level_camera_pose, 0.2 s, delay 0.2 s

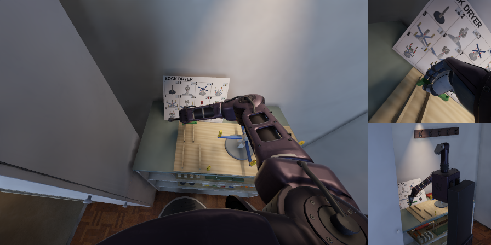R 2 611 460, 0 100 0, 6 0 100, 7, tips 12 29 104, 21 48 105, 6 48 105, -8 35 49, -18 34 44. Base. Camera 711, 0 80 60, 100 0 0
R500653365500600500506500600007t500500500i500500500m500500500r500500500l500500500 B500500500

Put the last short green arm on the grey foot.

R501648365500600500506500600000t502519493i497492496m499490495r500501498
